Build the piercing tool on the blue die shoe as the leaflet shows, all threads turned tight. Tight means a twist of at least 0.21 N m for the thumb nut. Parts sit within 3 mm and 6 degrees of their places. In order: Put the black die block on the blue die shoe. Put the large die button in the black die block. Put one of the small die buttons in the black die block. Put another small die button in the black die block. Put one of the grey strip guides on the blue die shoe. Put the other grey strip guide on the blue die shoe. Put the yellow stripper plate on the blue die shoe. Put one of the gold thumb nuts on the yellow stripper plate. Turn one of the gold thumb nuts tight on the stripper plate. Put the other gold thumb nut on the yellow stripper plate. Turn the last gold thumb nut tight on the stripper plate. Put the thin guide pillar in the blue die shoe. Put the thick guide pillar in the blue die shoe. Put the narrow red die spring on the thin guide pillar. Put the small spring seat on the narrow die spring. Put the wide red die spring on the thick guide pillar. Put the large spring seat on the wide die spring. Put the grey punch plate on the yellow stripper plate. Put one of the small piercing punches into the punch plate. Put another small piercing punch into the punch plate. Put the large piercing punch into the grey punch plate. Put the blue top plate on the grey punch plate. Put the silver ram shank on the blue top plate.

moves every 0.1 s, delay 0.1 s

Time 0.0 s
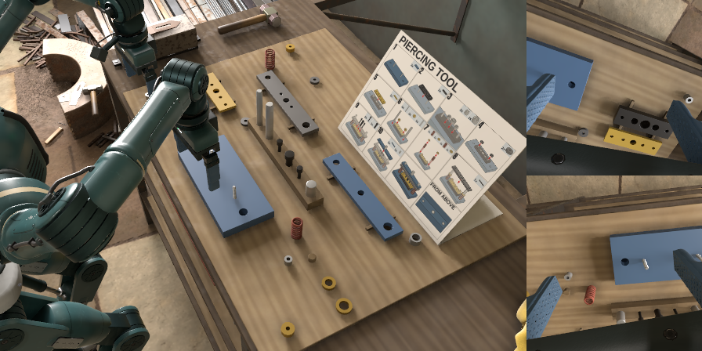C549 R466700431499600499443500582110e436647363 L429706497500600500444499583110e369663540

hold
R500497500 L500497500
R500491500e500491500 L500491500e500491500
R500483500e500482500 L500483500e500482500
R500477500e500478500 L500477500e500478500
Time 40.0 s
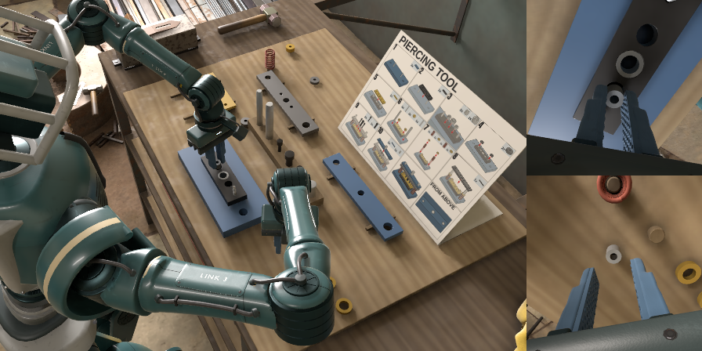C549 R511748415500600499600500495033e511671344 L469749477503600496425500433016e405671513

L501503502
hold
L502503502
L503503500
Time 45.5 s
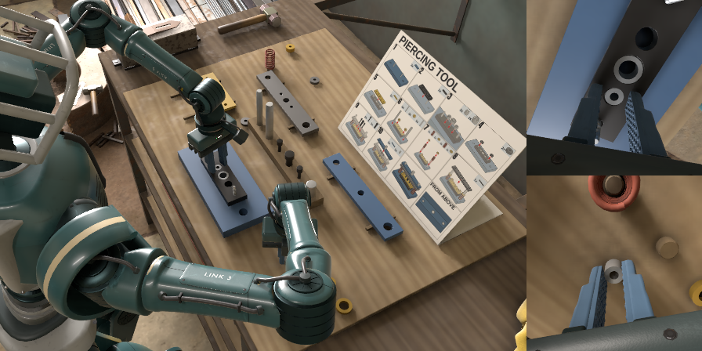C549 R511759415499600500600501495017e512675346 L469751476503600496425500434025e405673513

R500488500 L501489503496499496500
R499480501500498500500 L501481506496497496500
R498473503500497500500 L503476510498495498500
R495466506499495500500e498485501 L507475521499493499500
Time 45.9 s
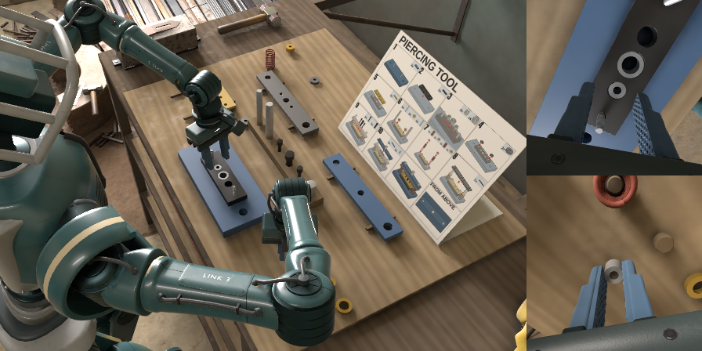C549 R510752416499600500600501497017e512672344 L469745478508599491427500431042e400670516

R492460511499494500500e498480506 L510478533498491498500
R486459519500492500500 L512483543497488497500
R480461527500490500500 L514490548497486497500
R476471534499490500500 L515497550498485497500
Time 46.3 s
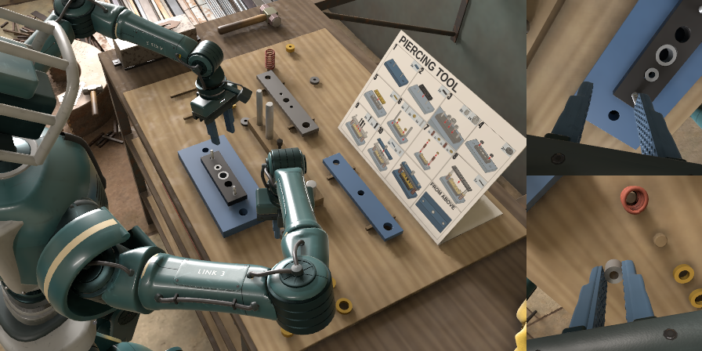C549 R504733424500600500600500510017e511664350 L475736496514599489441499419042e396670518

R472481539499489500500 L515502551498485496500
R469490542500489500500 L515508549498486496500
R468497543501489500500e496490549 L514513545499487496500e506510499
R469504543501489500500e493494550 L511519535500490497500
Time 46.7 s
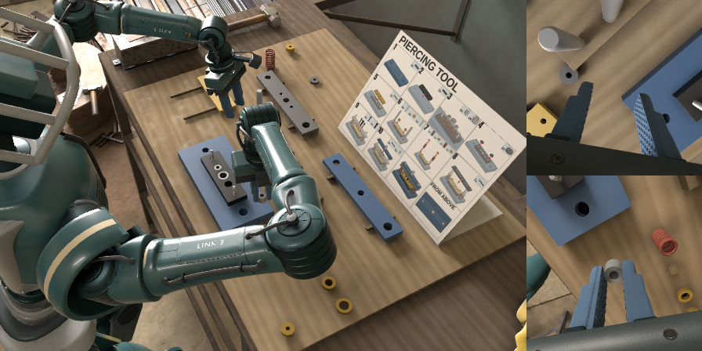C549 R493727440500600499597500524017e511658371 L482738515520597490458499409042e397675519

R470509542500489500500e491500550 L507523525500492498500
R473517538500491500500e490507546 L505523514500495499500
R476523533500492500500e490511540 L503519507501497499500
R483528523501493500500e493514529 L501513502501498499500
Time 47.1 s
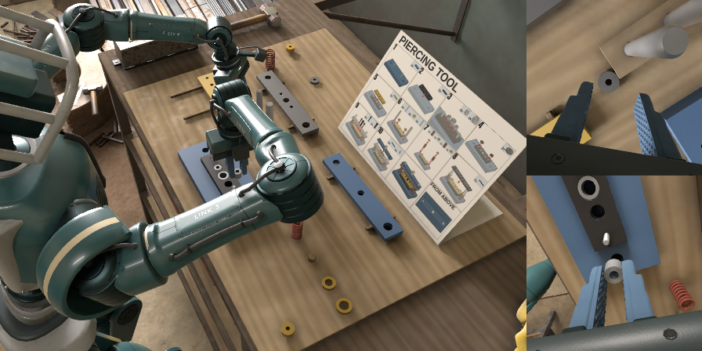C549 R480733457500600498592500539017e506661393 L485747525523597491468499405042e399680518

R490529514501495500500 L500507500
R495525507500497500500 L500503499
R498519503500498500500
R500512501
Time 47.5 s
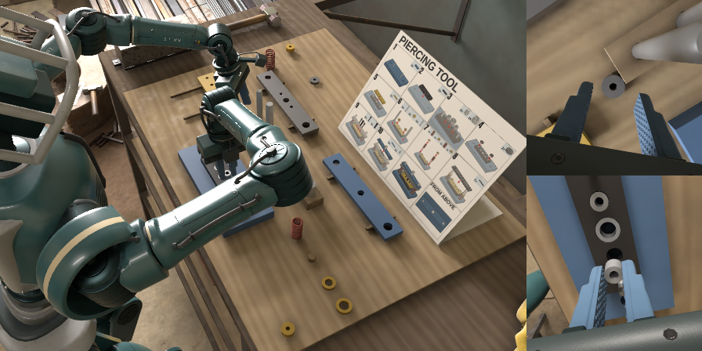C549 R476744463500600498589500545017e505666399 L485750525524597492469500405042e399681518

R500506500
R500502500 L500500500
hold
hold
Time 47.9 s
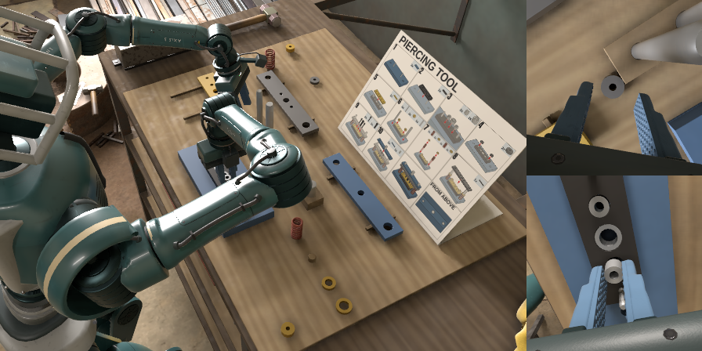C549 R476747463500600499589500546017e505667399 L485750525524597492469500405042e399681518

R501501499
R502502499
hold
R501501500
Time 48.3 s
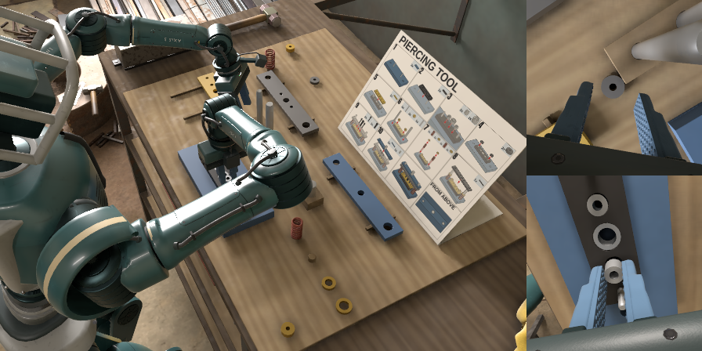C549 R477747463500600499589500546017e506668399 L485750525524597492469500405042e399681518

R500502500
R500503500
R500503500
R500502500
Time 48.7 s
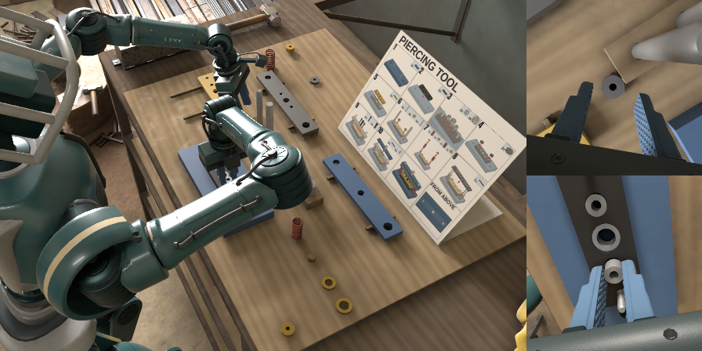C549 R477749463500600499589500545017e506668399 L485750525524597492469500405042e399681518

R500502500
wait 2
R500500500501500501500
R500499500502500502500
hold
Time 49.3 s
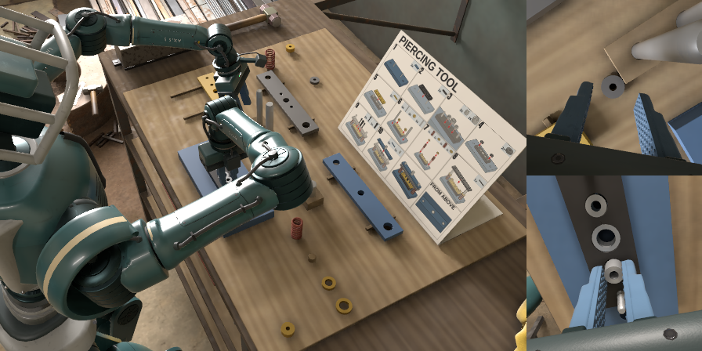C549 R477748463499600500589501545017e506668398 L485750525524597492469500405042e399681518

hold
hold
hold
R500501500
R500502500
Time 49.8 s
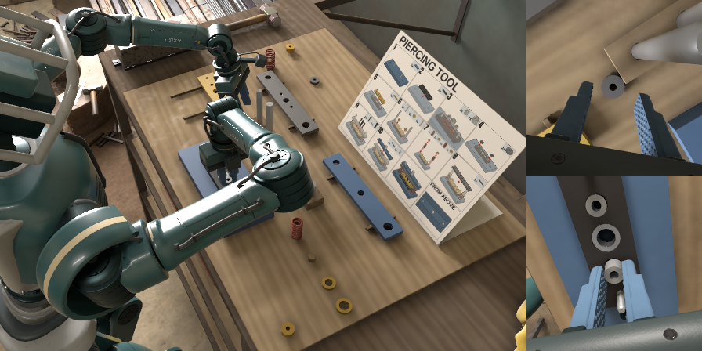C549 R477748463499600501589501545017e506669398 L485750525524597492469500405042e399681518

R500502500
hold
hold
L500505500
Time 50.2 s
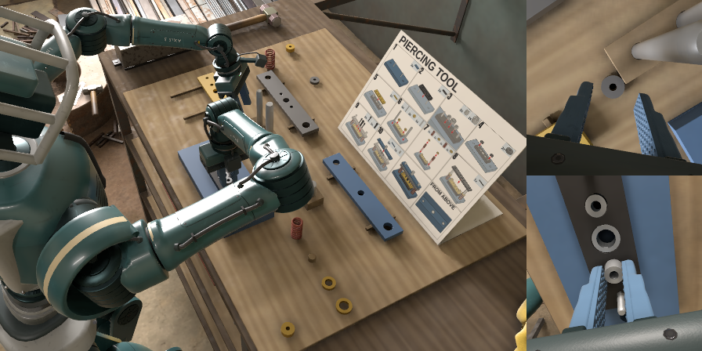C549 R477749463499600501589501545017e506669398 L485750525524597492469500405042e399681518

L501510499
L502515499
L503518499500501500500
R500502500 L503517499
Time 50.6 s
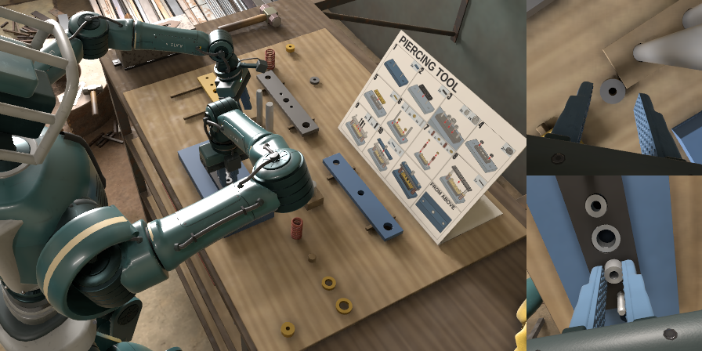C549 R477749463499600501589501545017e506669398 L486756525524597492468500405042e401685517

R500504500 L502514500
R500504500 L501509501
L500505499
hold
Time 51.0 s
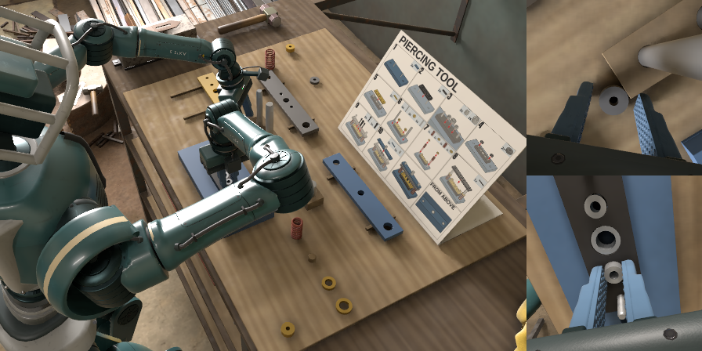C549 R477750463499600500589501545017e506670398 L486761524524597492468500405042e402687516

L500500500
R500500500500500500510 L500500501500500501460
R500500500500500500508 L500500500500500501460
L500500500500500500460
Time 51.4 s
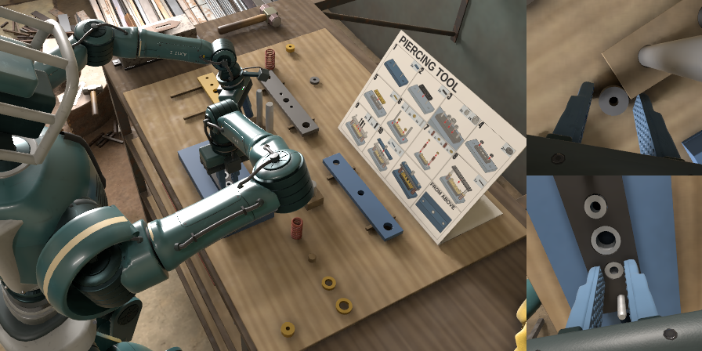C549 R477750463499600501589501545026e506670398 L486761524523597492468500405031e402687516

hold
hold
hold
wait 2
R501495500 L501494501
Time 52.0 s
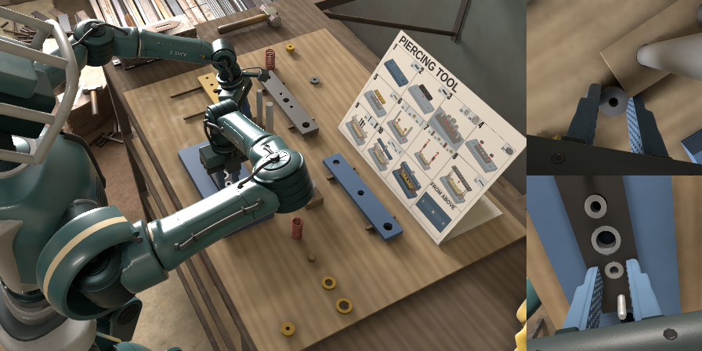C549 R477750463499600501589501545025e506670398 L486761524523597492468500405026e402687516

R502489499 L501488501
R504481496 L501479500
R508476492 L501472498
R516471487 L496466492500502499500
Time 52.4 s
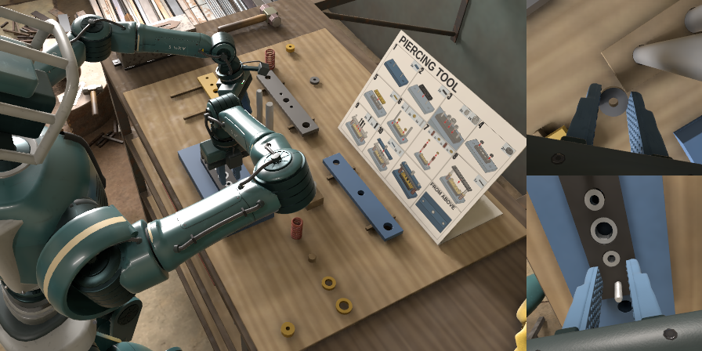C549 R479743461499600501589501546025e507666395 L486752524524597492468500405026e401683517

R523468481 L489466482499506500500
R528467476e506484467 L481473469499510500500
R532468473499500499500 L476482458500513500500
R535470472 L476489452500516501500
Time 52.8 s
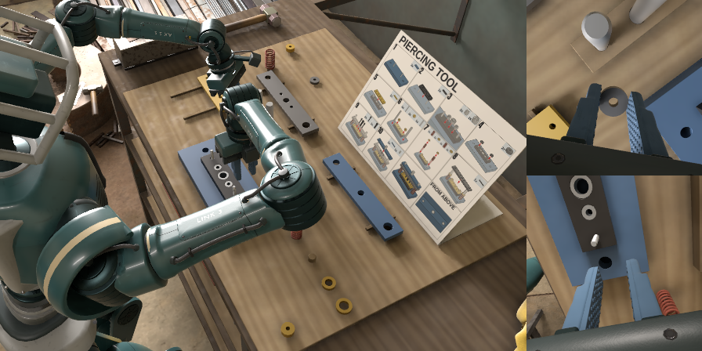C549 R491728451499600501589500546025e510659380 L478741512523597489455500411026e392675521

R536471471 L480493449499518501500e492490502
R537471471 L486496447499519501500
R536472471 L491497445500520500500
R533475473 L499496444500520500500
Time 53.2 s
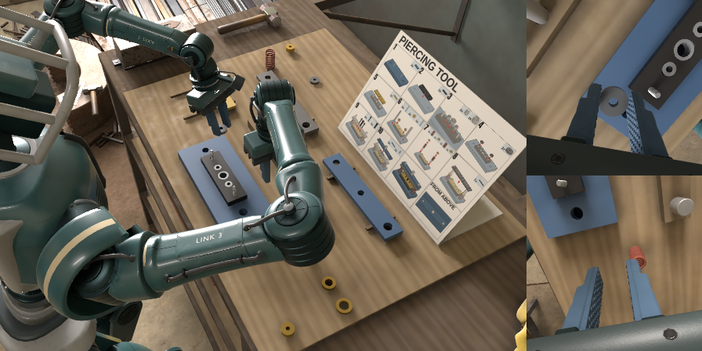C549 R507715438499600501589500546025e511658363 L471738488519597483432500427026e391671521

R530479475 L507496445499519500500
R527485478e498498483 L513497449499516501500
R522491482499501499500e498498486 L515499453500514500500
R515499488 L515502460500510500500
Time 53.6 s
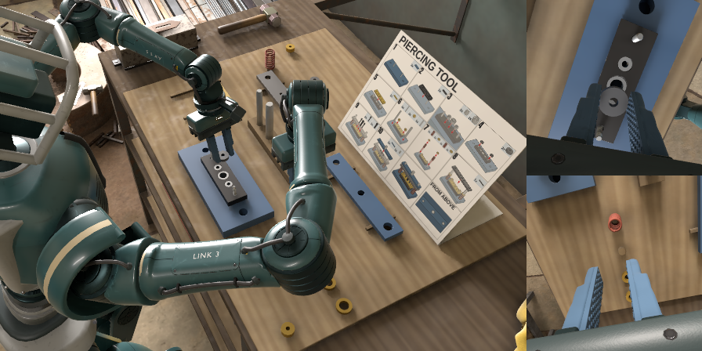C549 R519708428500600500589500545025e510657354 L476737463513597478414500448026e404671514

R509505493 L514505467500508500500
R504505497 L511508478499505499500
L507511487499503499500
L503509494500502500500
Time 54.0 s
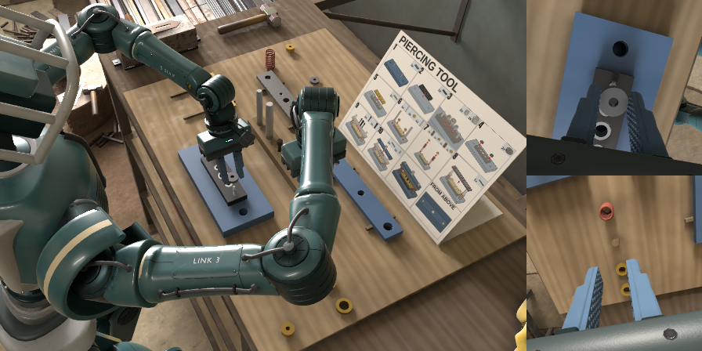C549 R521710426500600500589500545025e510659352 L480740455512597477411500454026e412674508

R500500500 L501506498
L500502500
hold
hold
hold
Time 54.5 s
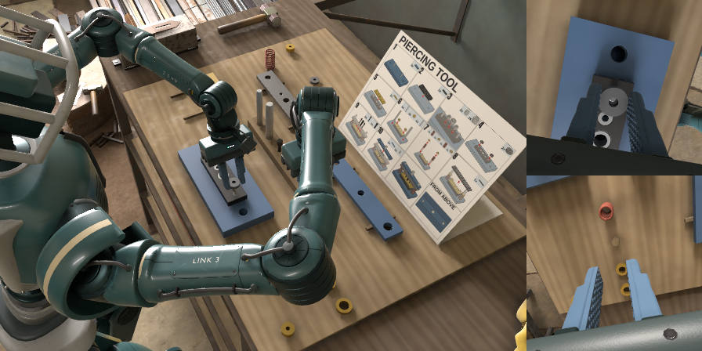C549 R521710426500600500589500545025e510659352 L480742454511597477411500455026e413674508

L500502500500500499500
L499504500
L499504501499500499500
L500502501
L500502500500500500500
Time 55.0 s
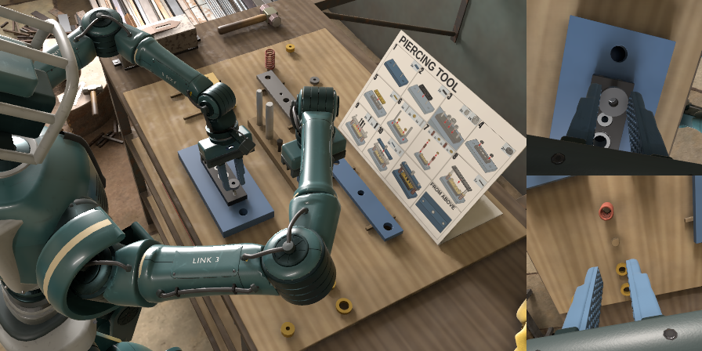C549 R521710426500600500589500545025e510659352 L480743455512596476411500455026e412675508

L500502499
L500503500
L500503500
L500502500
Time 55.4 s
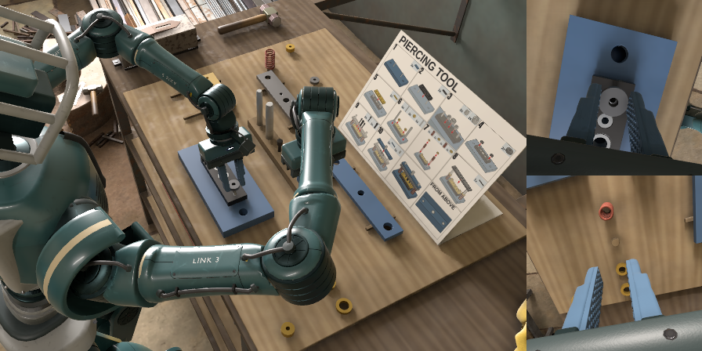C549 R521710426500600500589500545025e510659352 L480744455512596476411500455026e412676508

L500501500
hold
hold
L500502500
L500505500
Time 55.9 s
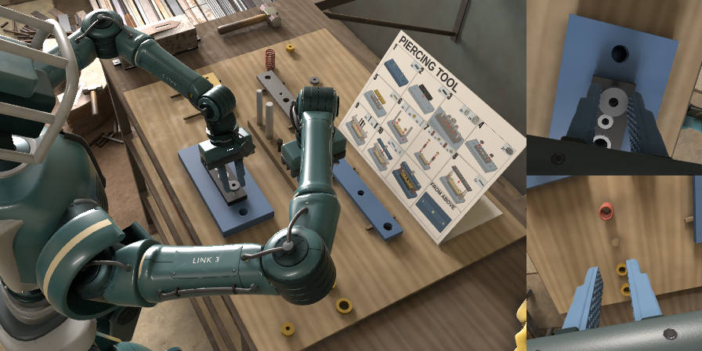C549 R521710426500600500589500545025e510659352 L480745455512596476411500455026e412676508

L500508500
L500509500
L500509500
L500509500
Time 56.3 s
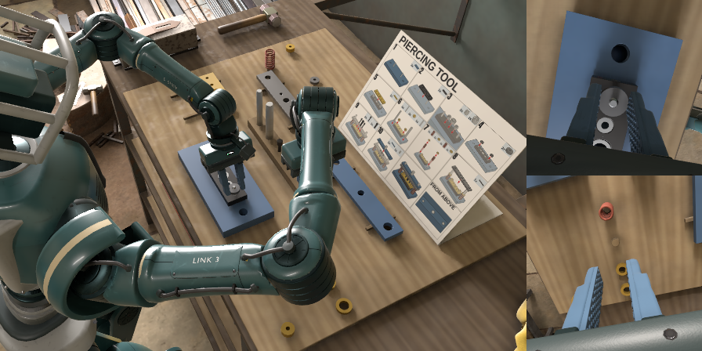C549 R521710426500600500589500545025e510659352 L480748454512596476411500455026e413678508

L500507500
L500503500500500500510
L500501500500500500509
hold
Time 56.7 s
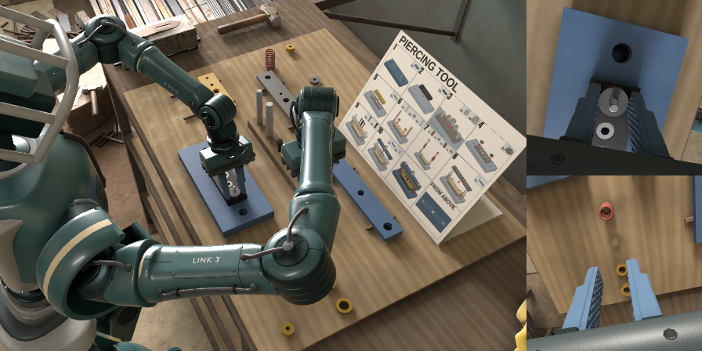C549 R521710426500600500589500545025e510659352 L480750454512596476411500455036e413679508

hold
L500499500
L500492500
L500483501e500487499
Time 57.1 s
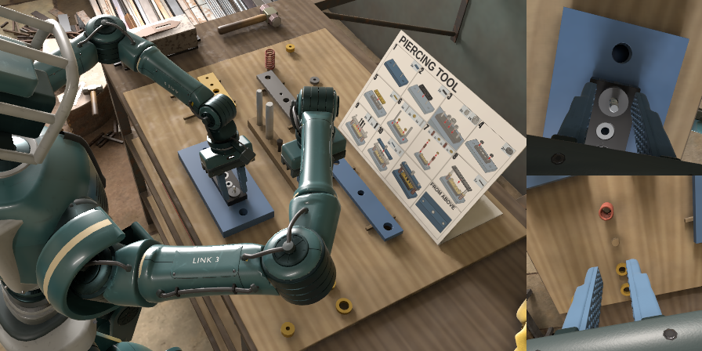C549 R521710426500600500589500545025e510659352 L480748454512596476411500455035e413679508

L499474502
L497468506501500500500
L493465518502500501500
L488466531503500502500
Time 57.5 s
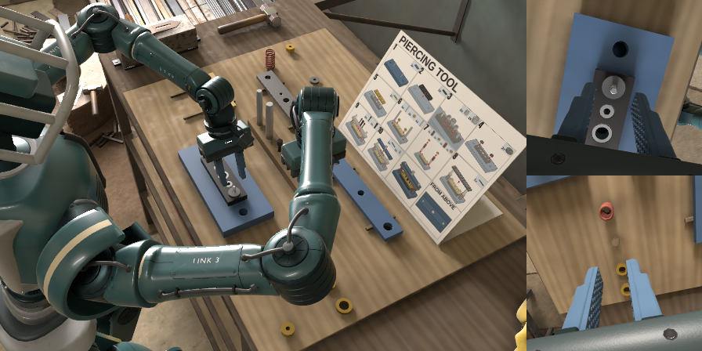C549 R521710426500600500589500545025e510659352 L479736458512597478411501455035e409671510

L485469541504500503500
L482475546505500503500
L482479548505500503500
L482481549505500503500
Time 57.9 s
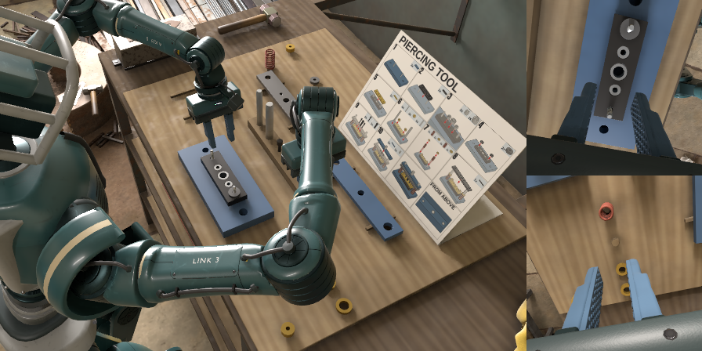C549 R521710426500600500589500545025e510659352 L472724478508599485411501455035e398665516

L481482549505500503500
L481482549505500504500e478490507
L481482549506500504500e480489505
L481482549506500503500e481492505
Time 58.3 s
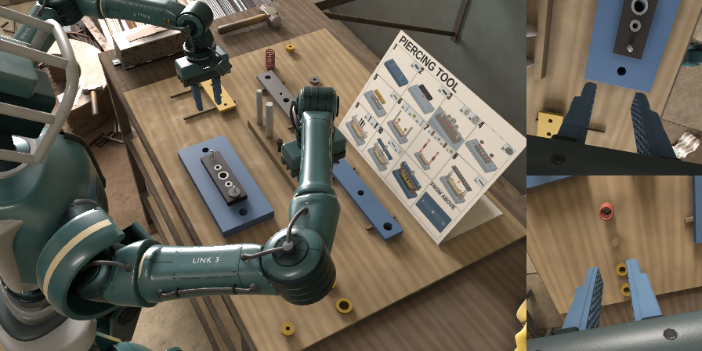C549 R521710426500600500589500545025e510659352 L463715503503600494411500455035e388661519

L482485546504500502500e483494504
L484488542503500502500e486496503
L487493535503500502500
L490498528503500502500
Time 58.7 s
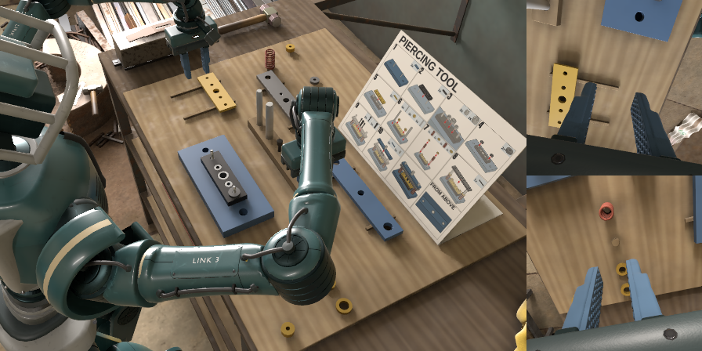C549 R521710426500600500589500545025e510659352 L457711519501600498411500455035e382659521

L493504519
L496508511
L498506505
hold
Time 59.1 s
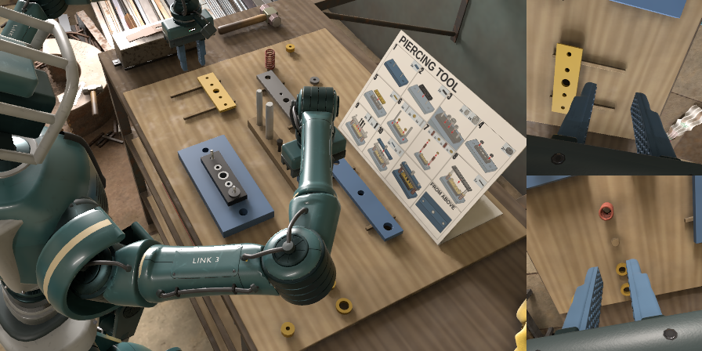C549 R521710426500600500589500545025e510659352 L455713525500600499411499455035e380661522

hold
hold
B500502496
B499506489
B498511481
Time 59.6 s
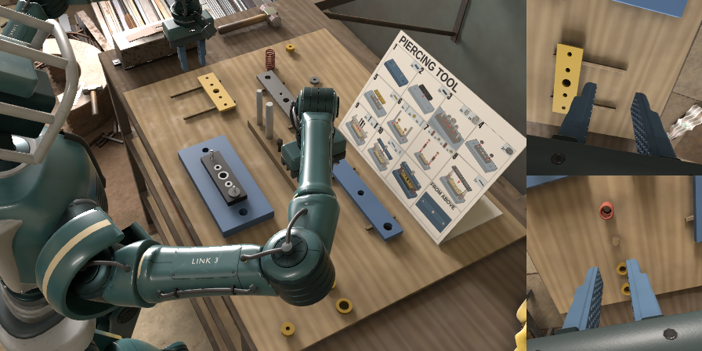C549 R520710425500600500590500544025e509659351 L456713524500600500410500456035e381661523

B498516473
B498520466
B497524459
B496527454
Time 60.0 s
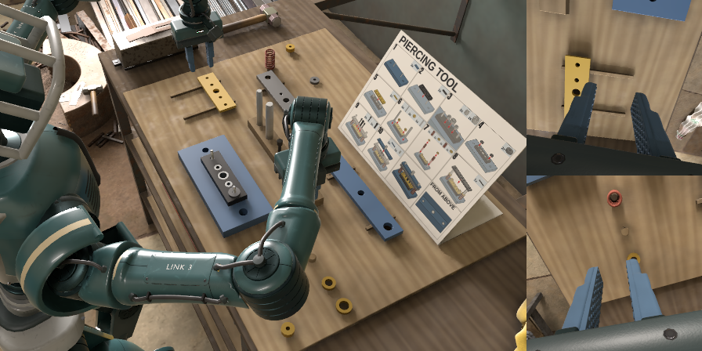C549 R516710418500600500594500534025e497659345 L462713523500600500406499466035e387661529

B496530448
B497532444
B497534441
B496536439
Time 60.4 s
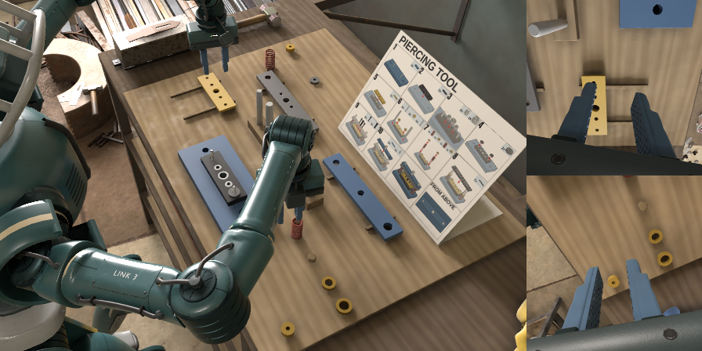C549 R507710406500600500598500518025e476659338 L472713519500600500402499482035e399661537

B496537436
B497537436
B497537437
B496536438
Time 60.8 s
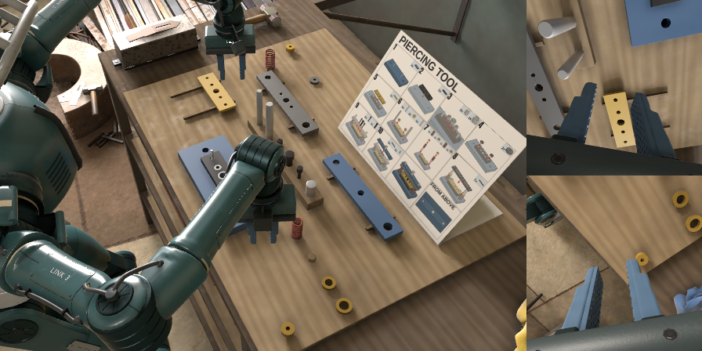C549 R494710394500600500600500498025e450659334 L482713512499600500400499502035e414661545

B496534440
B497532444
B497530448
B497527454
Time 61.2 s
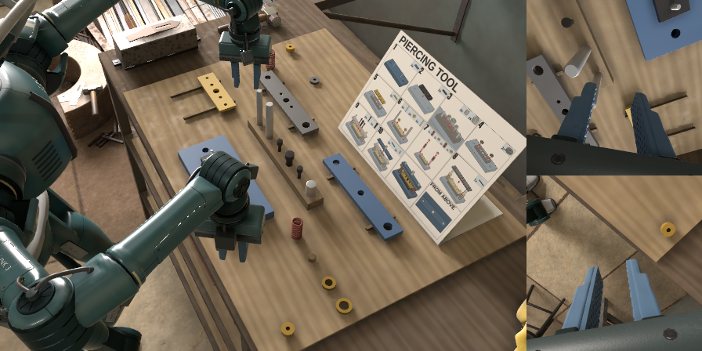C549 R481710386500600500598500481025e427659334 L489713504499600500402499519035e429661548

B497523460
B497519466
B498515473
B499511480
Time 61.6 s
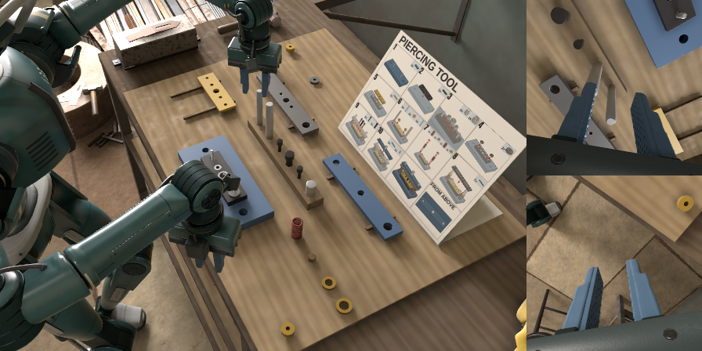C549 R472710382500600500595500469025e413659337 L494713499500600500405500531035e438661549

B499507488
hold
hold
hold
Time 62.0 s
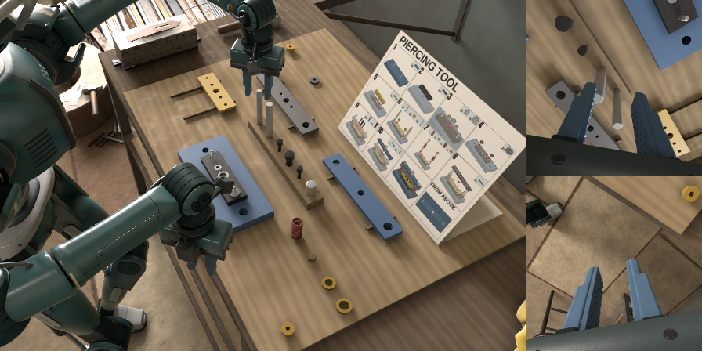C549 R471710382500600500595500468025e411659337 L494713498500600500405500532035e440661549

hold
hold
L503503507499497500507
L508507515498493500500
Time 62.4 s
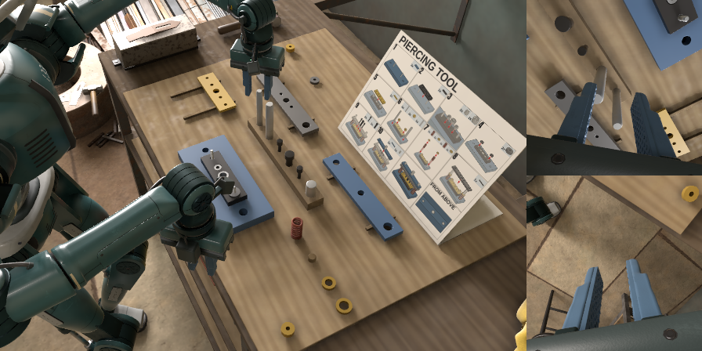C549 R471710382500600500595500468025e411659337 L495713499500600499405500530040e440661550

L512511523497487501500
L515513528495481501500
L519516534493474500500
L521518538492468500500
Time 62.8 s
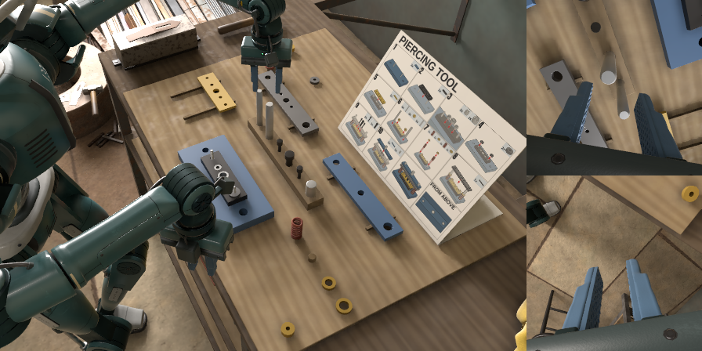C549 R471710382500600500595500468025e411659337 L502719511500600492400500502042e438666555

L522517538492465499500
L522516536492464497500
L521516535492463496500
L521515535493464495500
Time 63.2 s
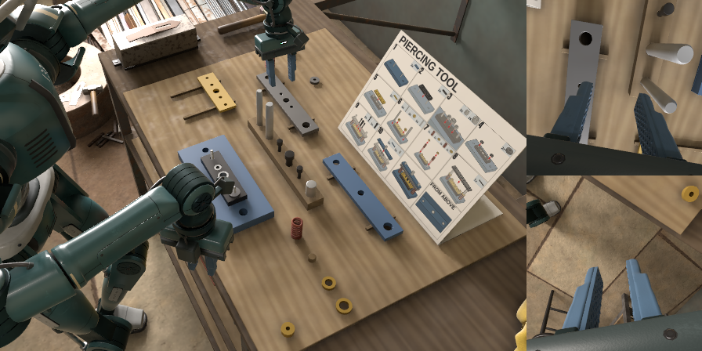C549 R471710382500600500595500468025e411659337 L511726527510598482414499449042e435672561

L522515536494464493500e491506512
L522515536494464492500e489505512
L521514538495464492500
L522515540496464492500
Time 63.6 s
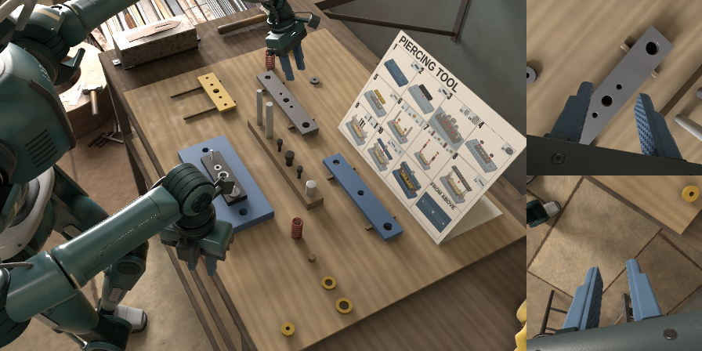C549 R471710382500600500595500468025e411659337 L521733543531594484454500411042e431675566

L523517541498465491500
L522519541499467492500
L519520537500472493500
L516521530501478494500
